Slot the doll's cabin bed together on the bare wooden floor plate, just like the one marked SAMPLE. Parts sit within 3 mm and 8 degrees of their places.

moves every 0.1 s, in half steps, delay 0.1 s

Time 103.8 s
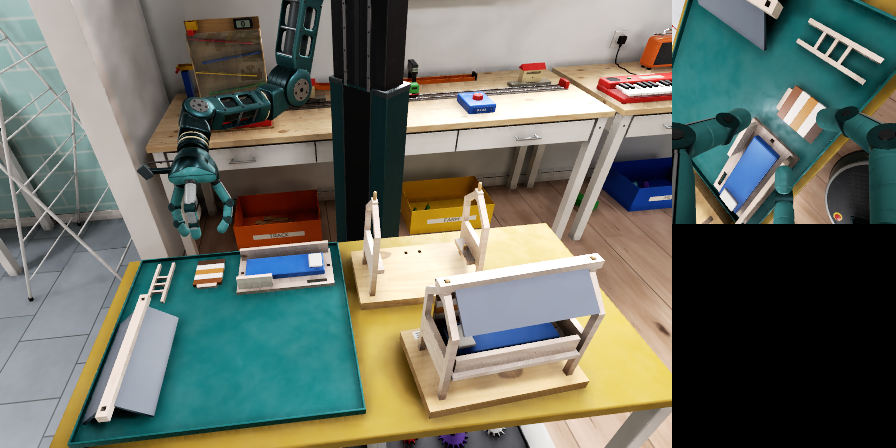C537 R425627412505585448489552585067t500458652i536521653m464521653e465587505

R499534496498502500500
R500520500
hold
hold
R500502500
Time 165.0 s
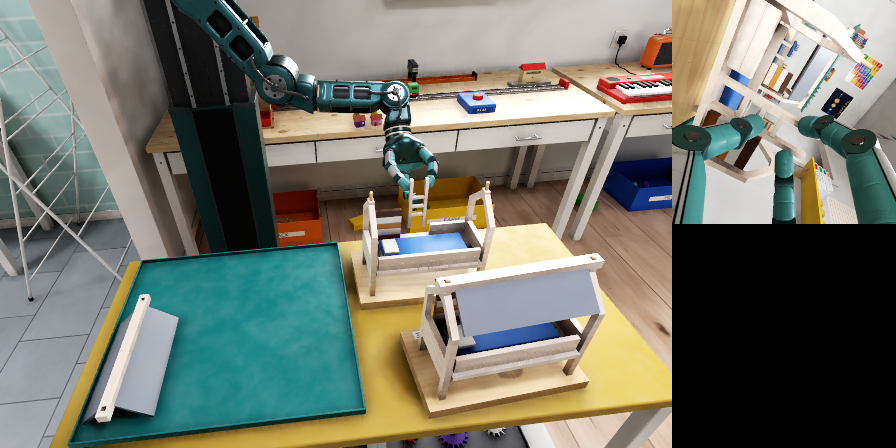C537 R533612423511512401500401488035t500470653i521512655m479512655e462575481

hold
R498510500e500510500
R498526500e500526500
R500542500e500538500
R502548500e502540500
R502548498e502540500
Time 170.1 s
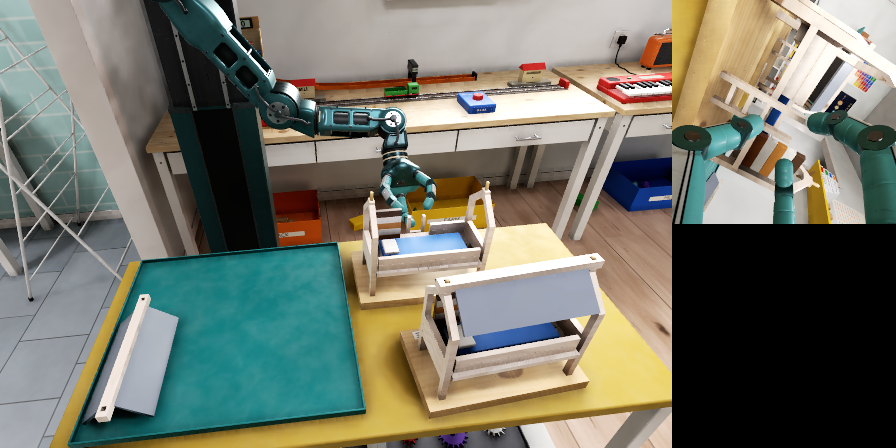C537 R533627426511512401500401488047t500470653i529516653m471517653e462590482

hold
R500500500
hold
hold
hold
R500474500t500502499i498499499m503498499
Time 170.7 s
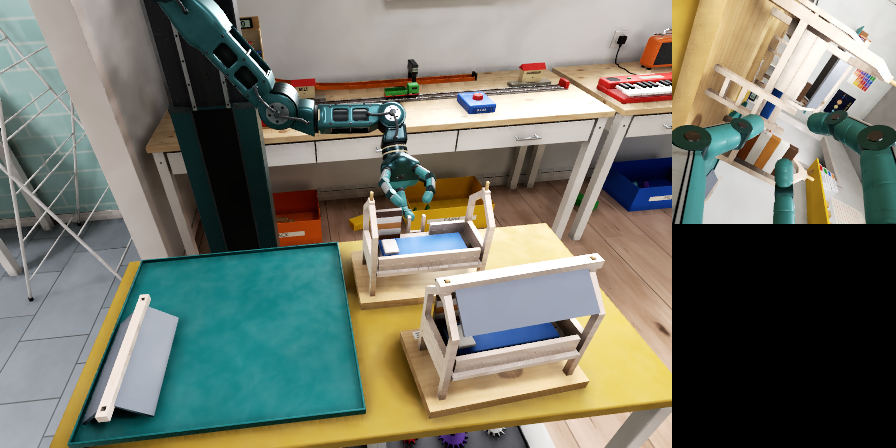C537 R533625427511512401500401488047t500470653i529516653m471517653e461591483

R502448500t500506498i493496497m507496497
R500428500t500501500i497498500m503498500
R498414498t500502499i497498499m504498499
R494402491502506498500t500506498i492496497m508495497
R489398478505512495500t500499501i500500501m500500501
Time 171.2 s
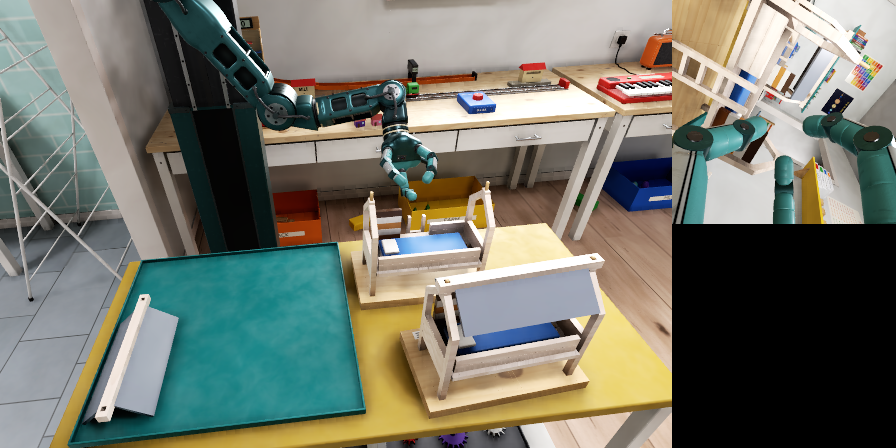C537 R533610428511512401500401488039t500473652i524514652m476514652e461591483

R477408454511522485500
R468424429515532476500
R461442415520538471500t500498500
R455454408521542467500
R450470405523544464500m499500500
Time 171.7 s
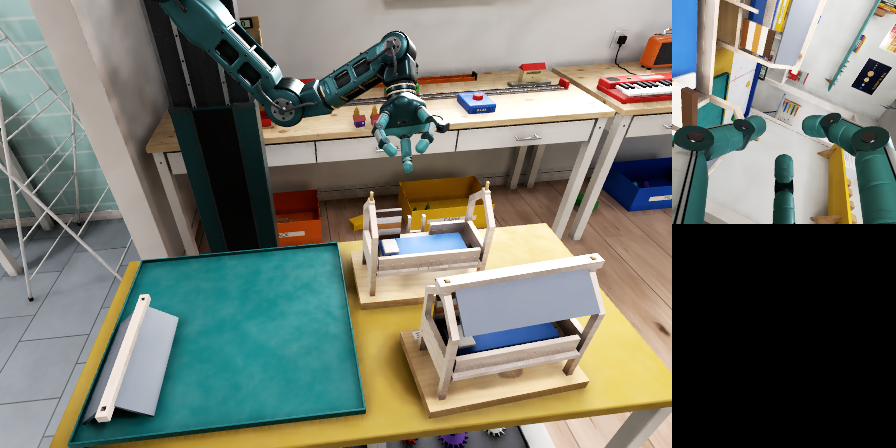C537 R525588413491524403480405478039t500472653i524514653m476514653e468586474

R444484406522544462500
R436494408522544462500
R431502413522544462500
R426508418525544464500
R422512425525544464500
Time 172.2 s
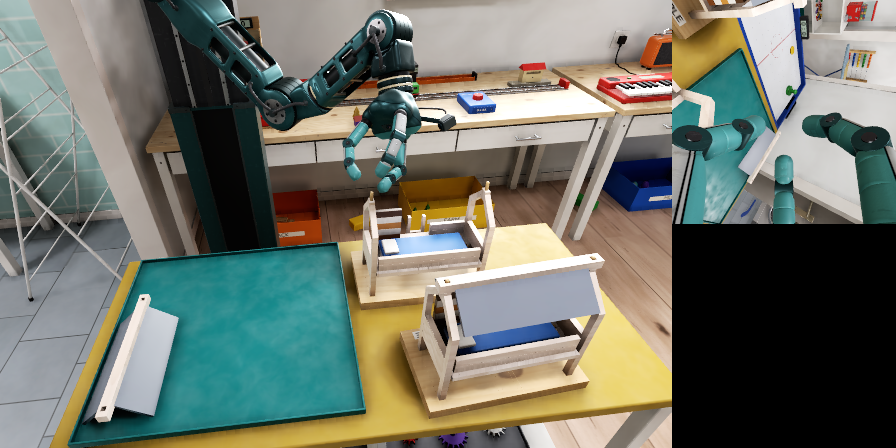C537 R508585388467552421438425477039t500472652i524514653m475514653e468579455

R413518431525544466500
R408522438526544468500
R403522444524544470500
R401524450523544472500
R399526459523542472500
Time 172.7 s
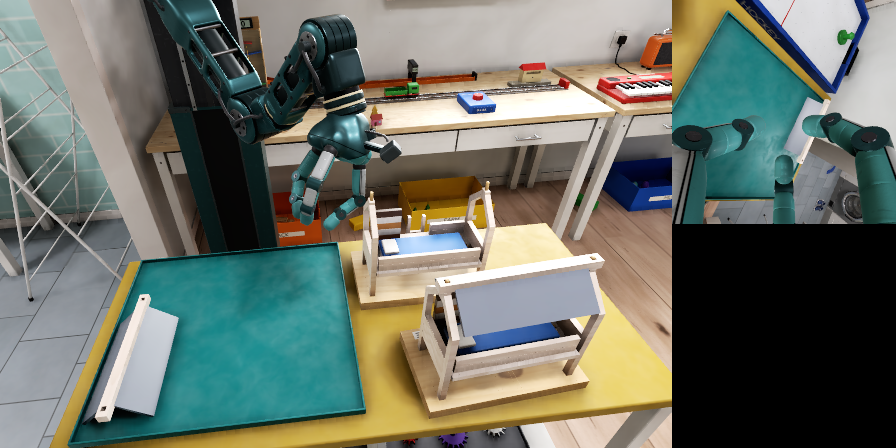C537 R483590371461579453412453495039t500472652i524514653m475514653e455578436

R396528466523542474500
R395528472522540479500
R392530477520540481500
R394534483517540484500
R395536487515538484500
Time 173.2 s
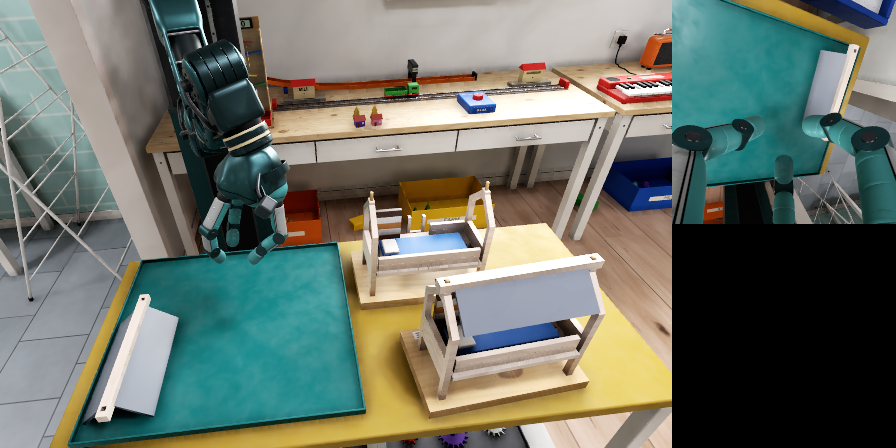C537 R454599363469594486407473525039t500472652i524514653m475514653e436579425

R395538487515538482500
R395540487511540483500
R398544482506542482500
R403546477500544482500
R413546470492542481500
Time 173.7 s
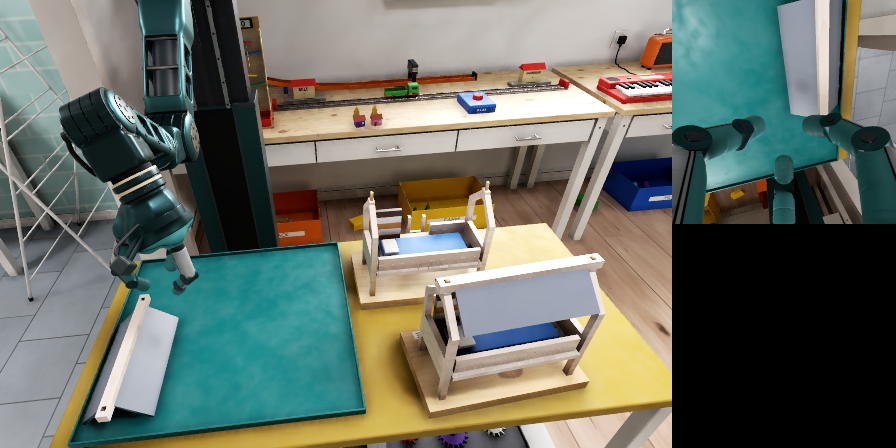C537 R426610360484599506419484556039t500472652i524514653m475514653e417582424

R429544467488538484500
R448542470487530488500
R465542479490522494500
R481542490495512497500
R495538495
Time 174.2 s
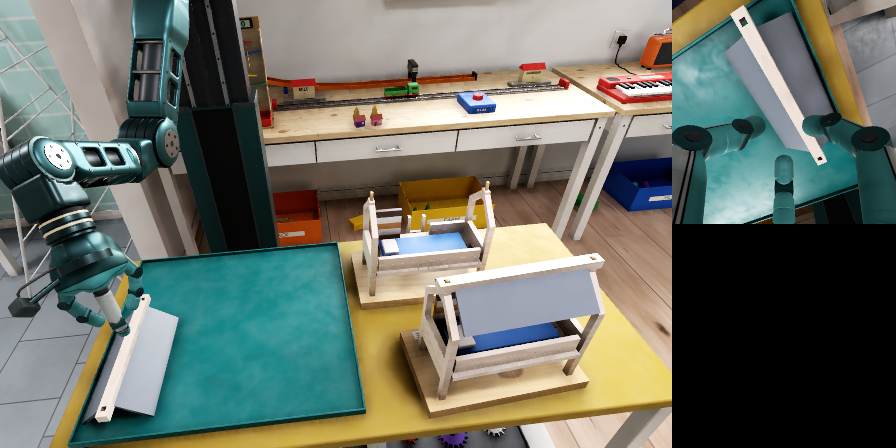C537 R408622353500600501440499580039t500472652i524514653m475514653e406586428

R502524500498500500500
hold
R500500500
hold
R500502500
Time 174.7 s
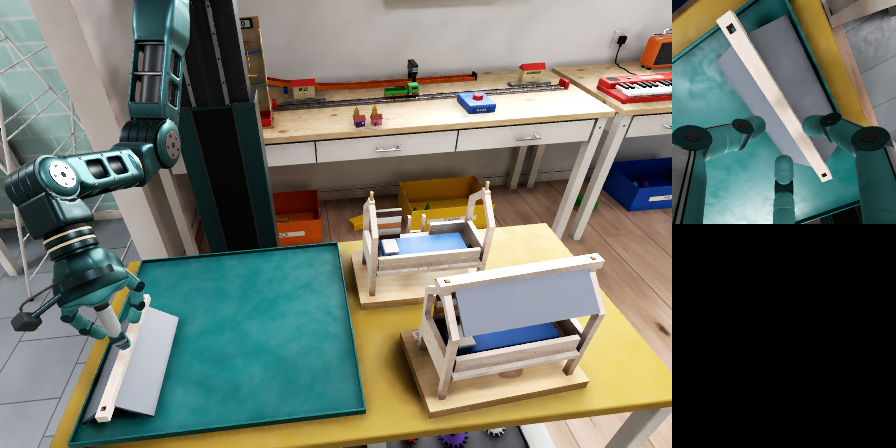C537 R408628352500600500441500581039t500472652i524514653m475514653e406587430

R500518500
R500536500
R500540500
R500536502
R500530502
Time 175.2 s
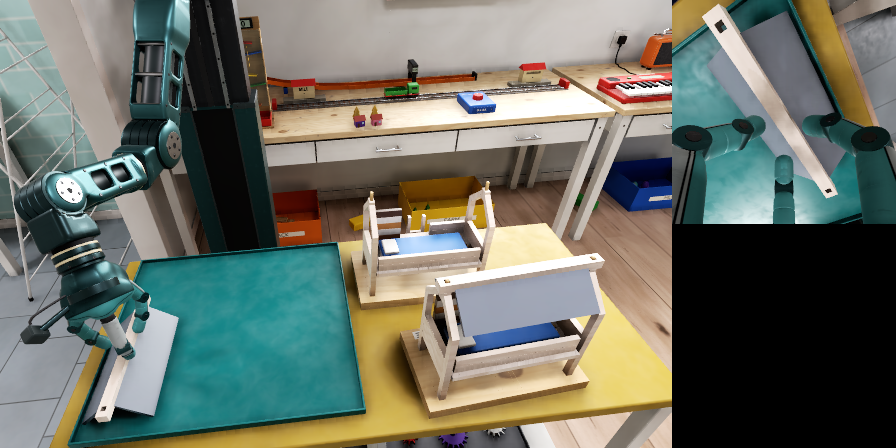C537 R408635352500600500441500581039t500472652i524514653m475514653e406588431

R500524500
R500514500
hold
hold
hold
hold
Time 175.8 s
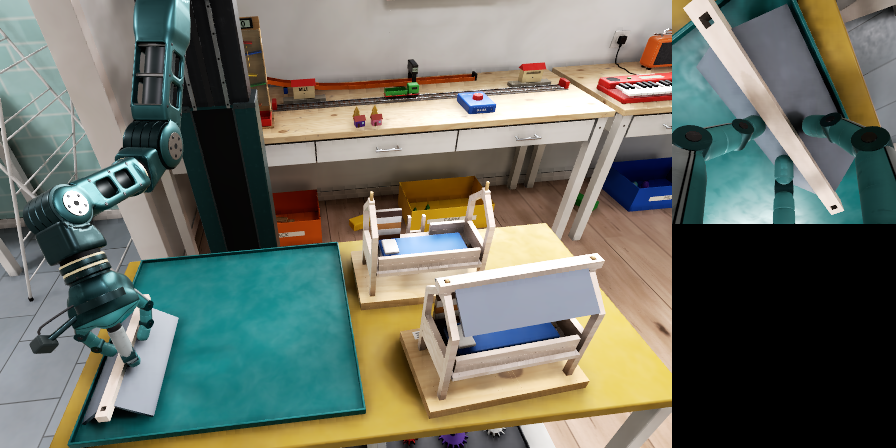C537 R408639352500600500441500581039t500472652i524514653m475514653e406589432

hold
Rt500505500i495497500m505497500
Rt500510500
Rt500507500m505497499
Rt500505500i495497499m505497499
Rt500501500i497498499m503498499
Rt500505498i492495497m508495497
Rt500510495i485491492m514492493
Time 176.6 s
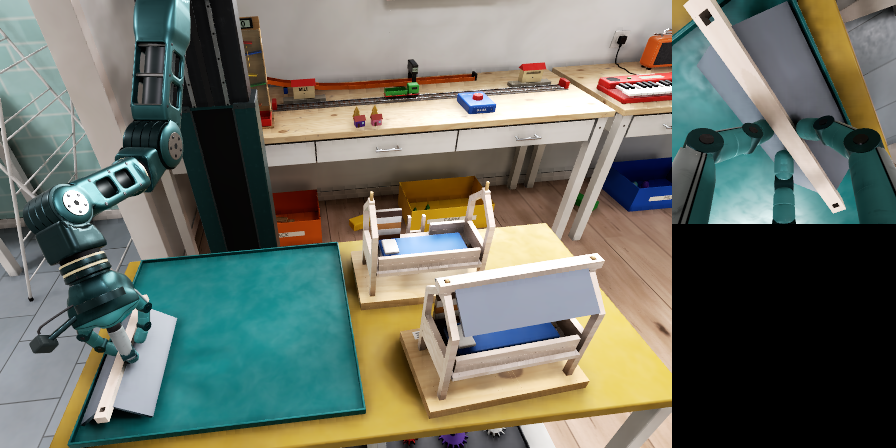C537 R408639352500600500441500581025t500481652i519511653m481511652e406589432

Rt500514493i481489489m518490490
hold
Ri480489489
hold
Rm510494494
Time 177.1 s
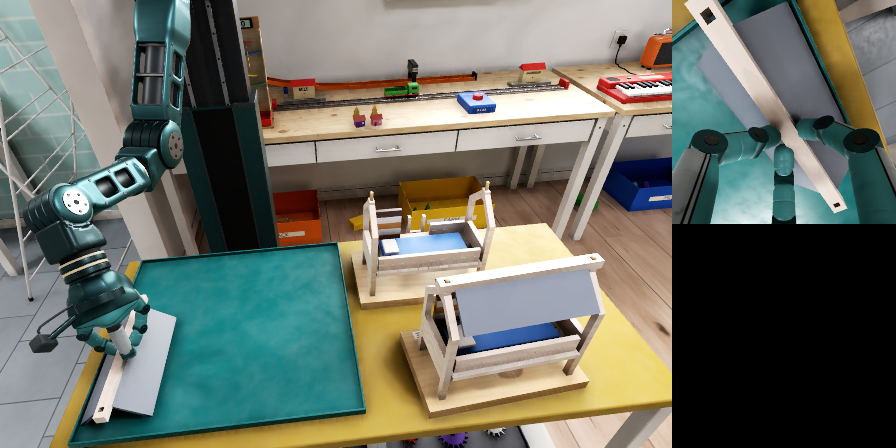C537 R408639352500600500441500581013t500488649i519511652m490506648e406589432

Rt500507497
R500488500m510494495
R500466500
R509444502500496500500t500505497i481489490m508495495
R525430509500490500500t500504498i483490491m507496496
R545426519500484500500t500502499i484491492m505497497
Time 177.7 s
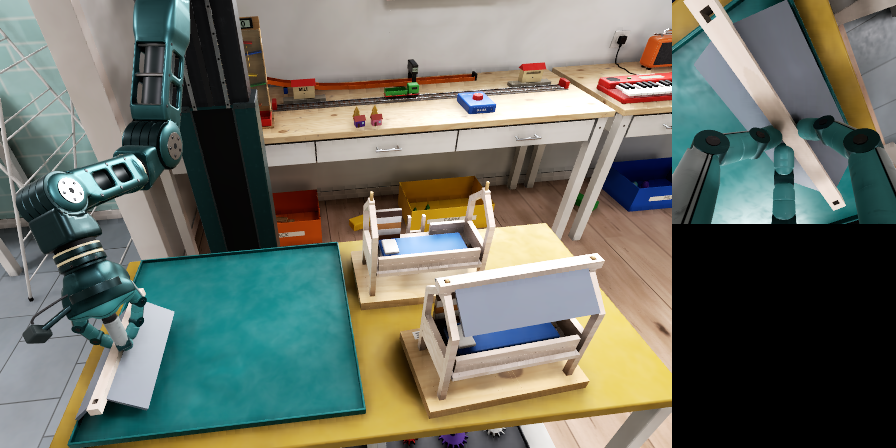C537 R408632352500600500440500580012t500489649i519511653m491505649e406588431

R566428528500478500500i485492493m504498498
R579434534500472500500t500501499i486492493
R585438534500470500500m503498498
R585442534502470500500t500501500i487492494
R587442534502470500500
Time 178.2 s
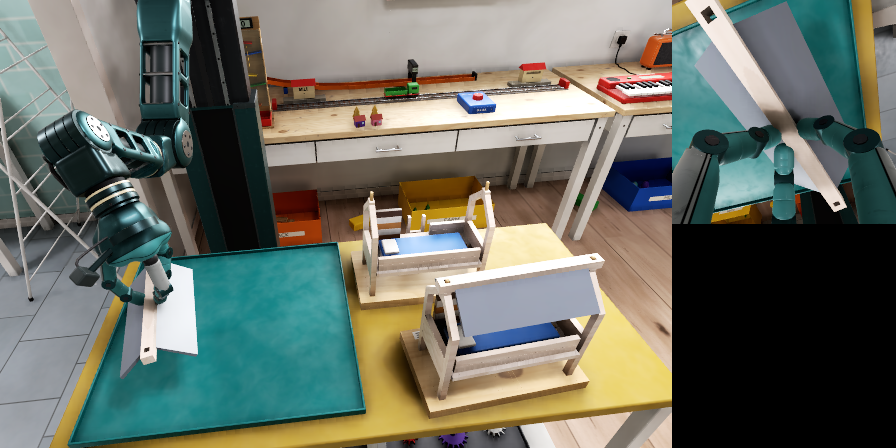C537 R426613360499600499424500565013t500488649i519511653m490506649e413587430

R589442533500470500500t500502499i485492493m504498498
R591444533498470498500i486492493
R591448533498470498500m503498498
R593452531497470497500t500501500i487493494m503499499
R594454528497470497500
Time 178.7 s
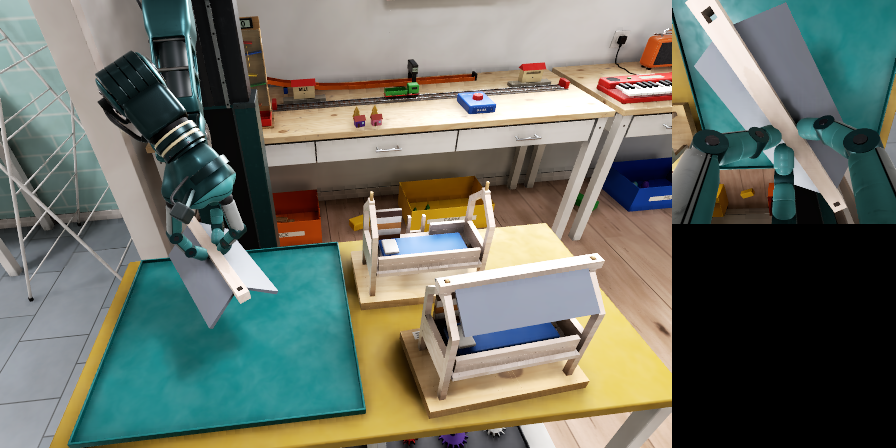C537 R451598369500600497409501541013t500488649i519511653m490506649e425583426

R594456528497472497500t500502499i486492493
R597458530497472495500t500501499
R597460532497470495500i488493494m502499499
R598464536497470497500
R598468538500468498500
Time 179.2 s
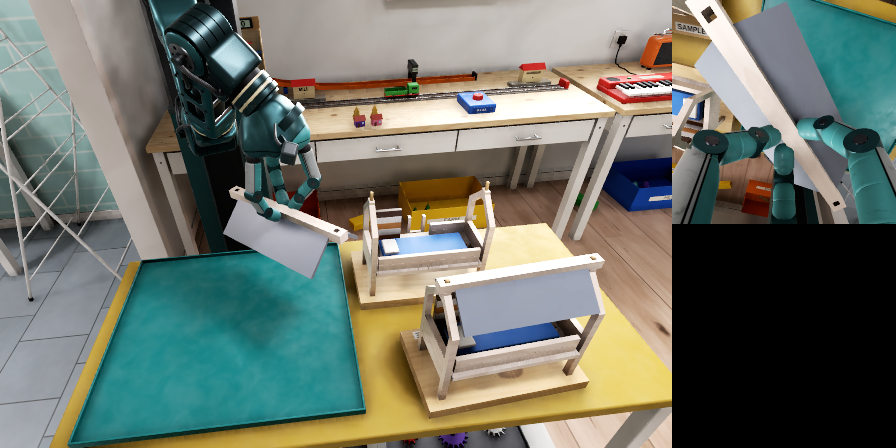C537 R478586377505600494401505513014t500488649i519511653m490506649e439577424

R599474541500466500500i486492493m503498498
R598478546498466500500t500502499m504498498
R596482546498464502500
R597486550501460504500
R596490553501460504500
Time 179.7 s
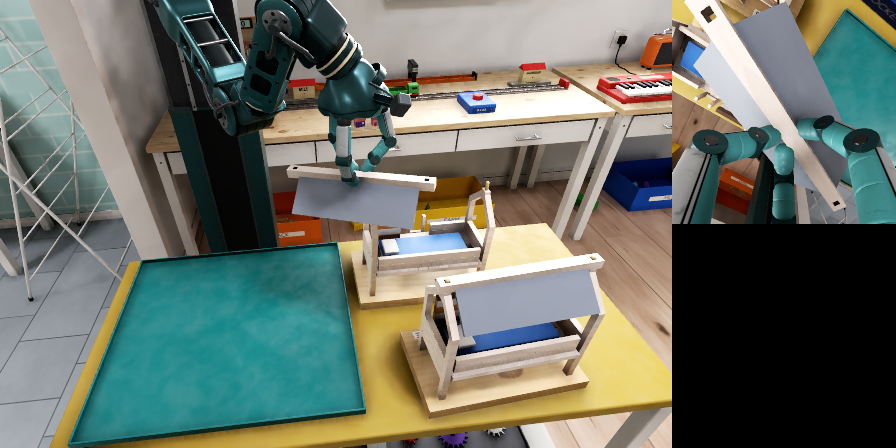C537 R506579388505600495402504481013t500488649i519511653m490506649e456567426

R596496553501458506500
R589506550501460506500
R577518542501466504500
R554534529500476502500
R525546513
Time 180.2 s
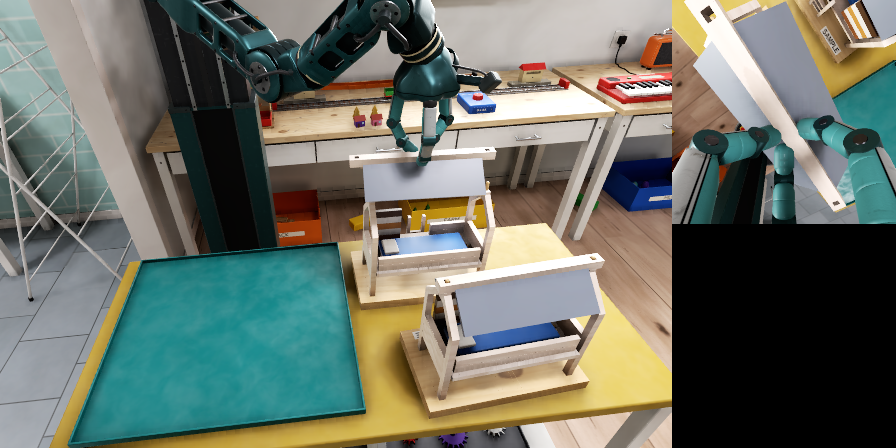C537 R531580401500600498416499446013t500488649i519511653m490506649e472554431

R504550501500498498500
R498546498i485492493
R498532498
R500514500
R500502500
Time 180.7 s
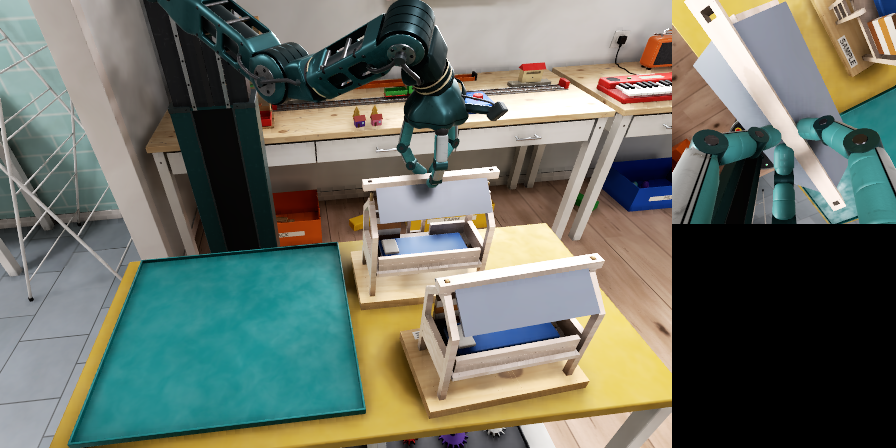C537 R534592403501600498418499442013t500488649i519511653m490506649e472557434

hold
hold
hold
hold
hold
R498498500
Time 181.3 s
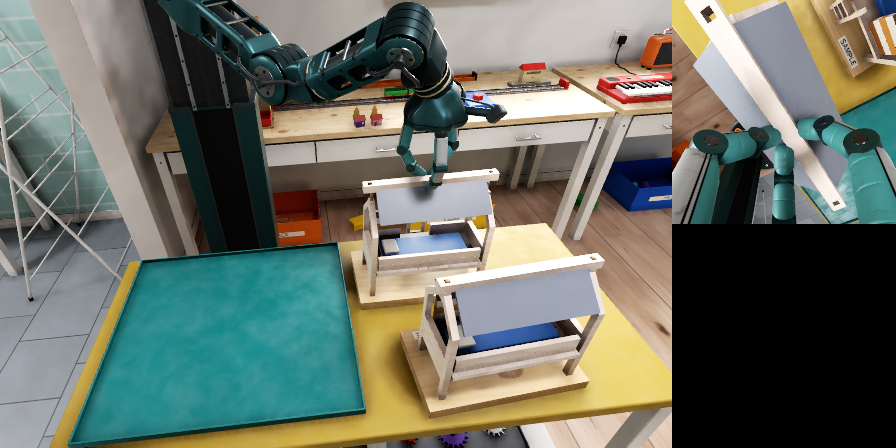C537 R534592403501600498418499442013t500488649i519511653m490506649e472558434

hold
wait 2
R502502500498500502500
R502506502495498503500
R502508502492498502500
R500510502
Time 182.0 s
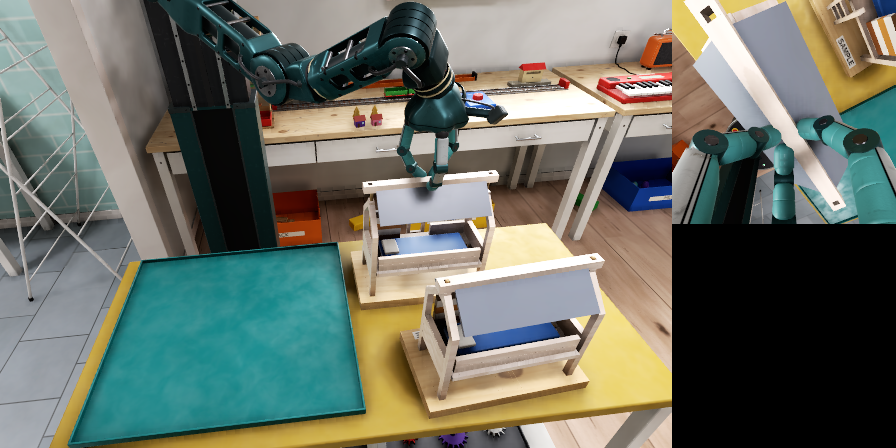C537 R534593403499600495419496442013t500488649i519511653m490506649e472558434

R500510500
R498512500
R498512498
R498510498
R498514500
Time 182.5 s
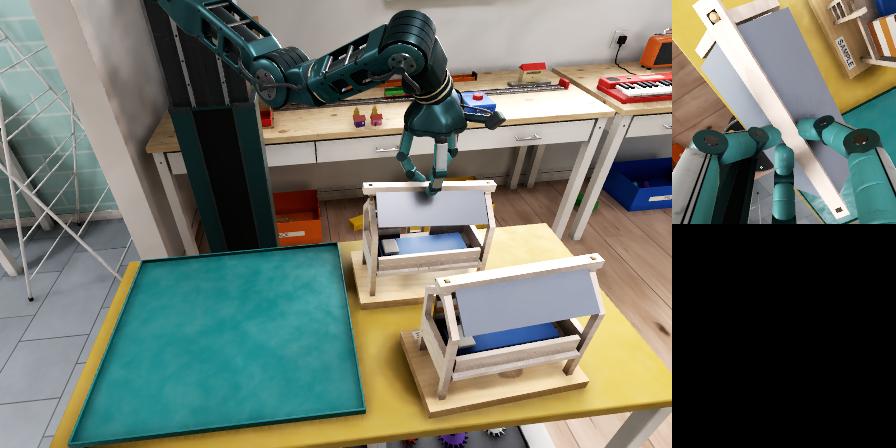C537 R534596403499600494419496442013t500488649i519511653m490506648e472559435

R500516500t500503499m504497498
R500518498i484491492
R502502498t500504499i483490492m505497498
Rt500503498i483490491
R502502500
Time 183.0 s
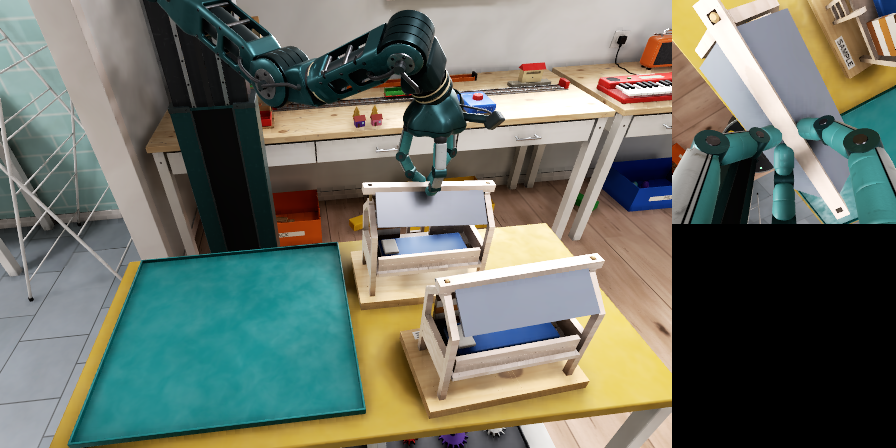C537 R534596403499600493419495442013t500489649i519511653m491505648e472559435

hold
hold
hold
R500490500
R500478500t500503499
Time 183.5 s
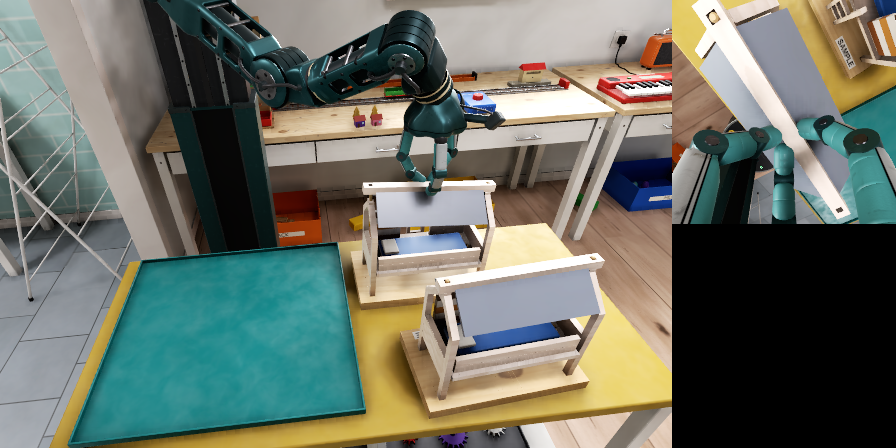C537 R534596403499600494419495442013t500489649i519511653m491505648e472559435

R500474500500500500500i484491492
R498478500
R500486500t500502499m504498498
Ri485492493
Rt500501499i486492493m503498498
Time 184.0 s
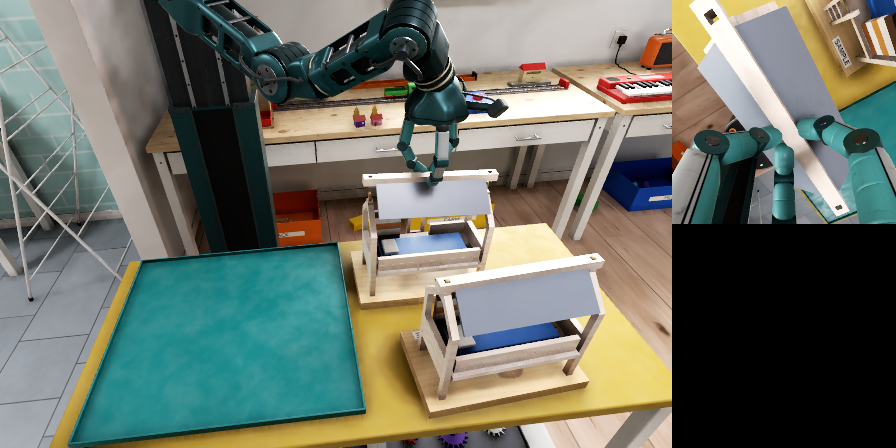C537 R534591403499600494419495442012t500489649i519511653m491505648e473557435

Rt500501500m502499499
Ri487492494
R498498500
R498500500500500498500
R498504500501500494500t500500499i487493494
R496508499500502492500i488493495m501499500
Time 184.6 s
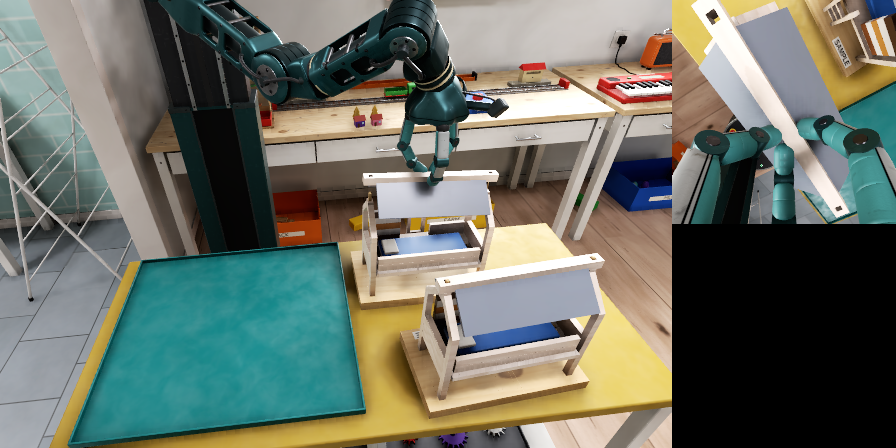C537 R534591403499600494419496442013t500489649i519511653m491505648e473558435

R496508499501502494500t500499500i489494495
R498506500501500496500t500501500i487492494m502499499
Rt500503499i485491492m504497497
hold
Rt500502499i486492493m504498498
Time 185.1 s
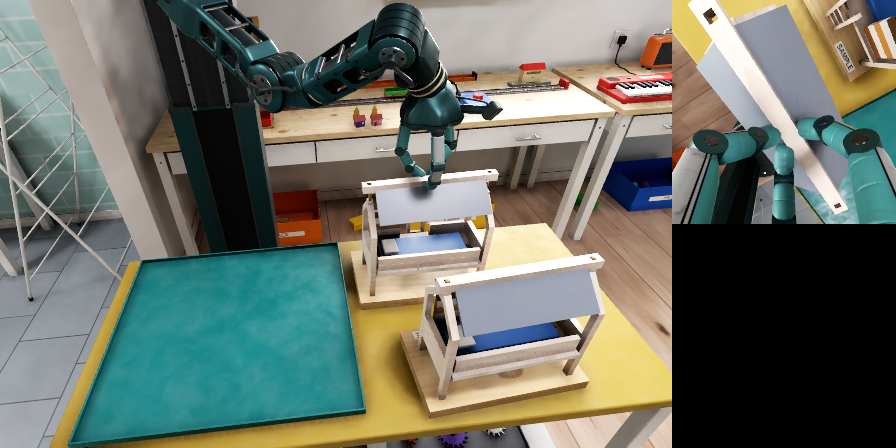C537 R534592403505600494418500442013t500488649i519511653m490506649e470561435

hold
R500502500
R500506500
R500510500m503498499
R500510500
R500510500498502502500
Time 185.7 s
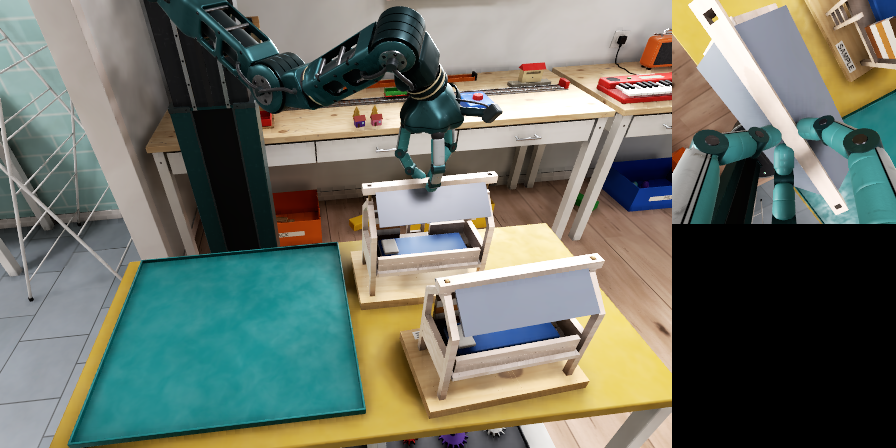C537 R534594403504600494418500442013t500488649i519511653m490506649e470562435

R500510500t500501500i487493494m502499499
R500510502500500500500
R500512500i488493494
R500512500t500500499i489493495m501499500
Rt500499500i489494495m501500500
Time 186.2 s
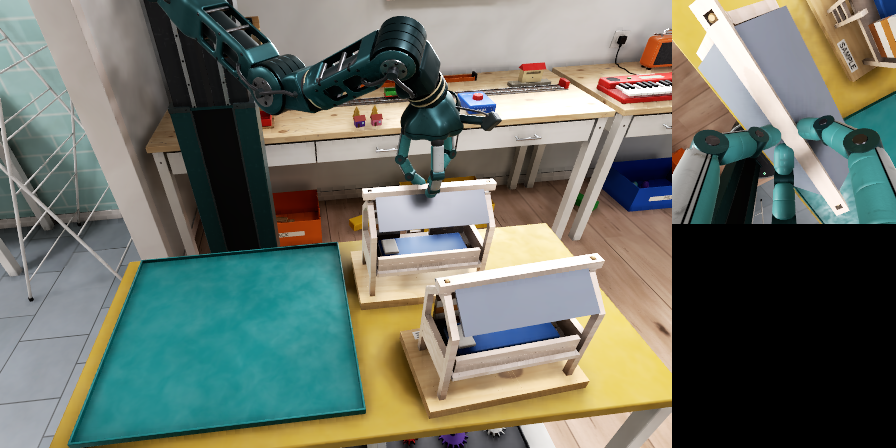C537 R534597403503600494418499443014t500488650i519511653m490506649e470563436

hold
Rt500501500i488493494m502499499
R500502500t500503499i486492493m504498498
hold
Rt500499500i489494494m501499499
Rt500492502i496498497m494504502
Rt500486503i504502499m487508503
Rt500486503i505503500m486508504
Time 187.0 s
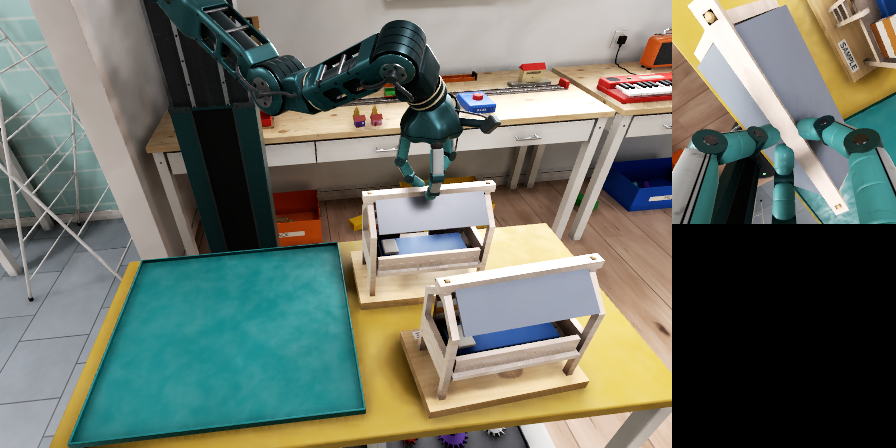C537 R534598403503600494418499443016t500486650i519511653m490506649e470563436

Ri506503500m487508503
Ri503502500m494504501
Rm498501500
hold
hold
R500474500t500496499i503502500m497501500
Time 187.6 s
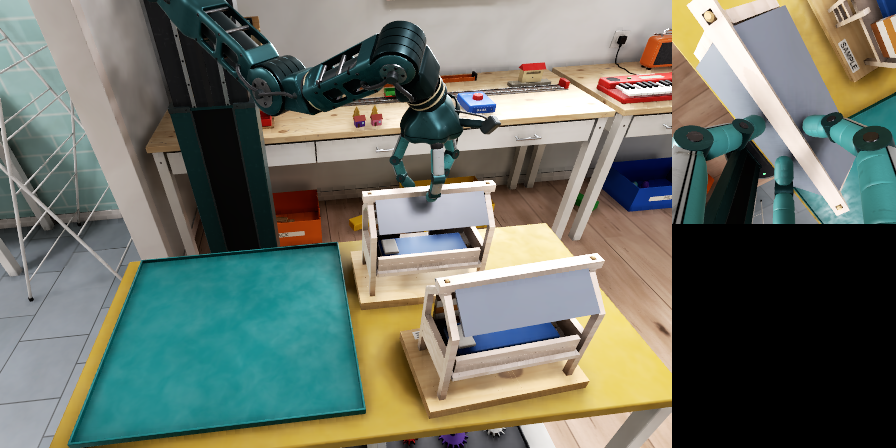C537 R534598403503600494418499443040t500472653i525514652m475515652e470563436

R500448500t500490499i508505500m493504500
R500436500t500486500i512507500m488507500
R498436500t500483500i515509500m485509500
R500442500t500484500i515509500m485509500
R500456500
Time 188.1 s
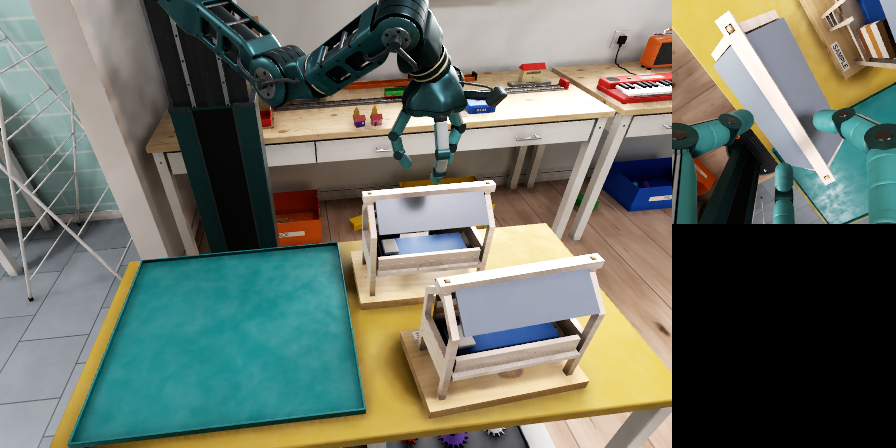C537 R534585403504600494418499443066t500458652i536521652m464521652e472558434

R500476500
hold
hold
hold
hold
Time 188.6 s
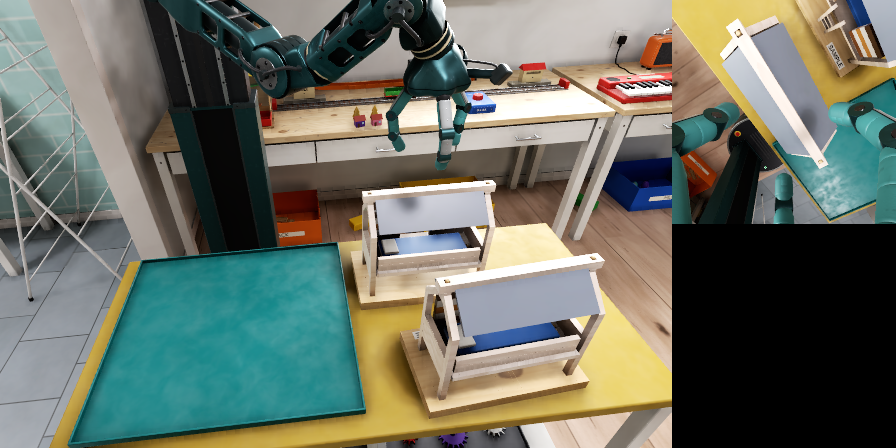C537 R534579403503600494418499443089t500447652i546527652m454526652e473554433

hold
hold
hold
hold
hold
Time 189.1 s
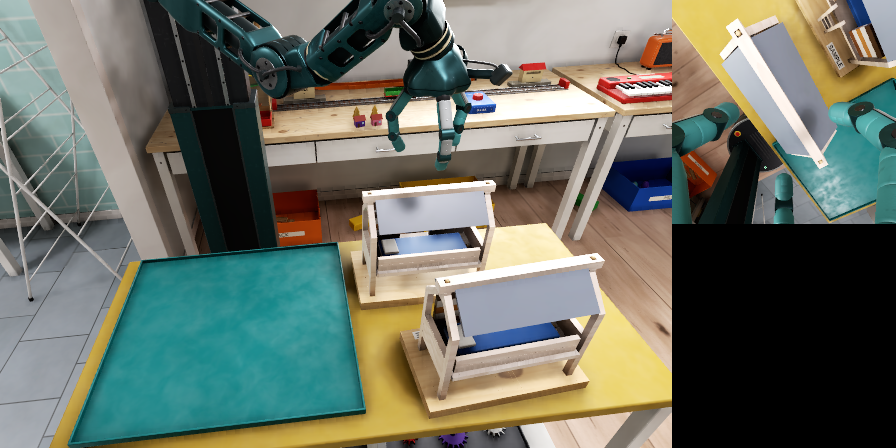C537 R534579403503600494418499443089t500447652i546527652m454526652e473554433

done
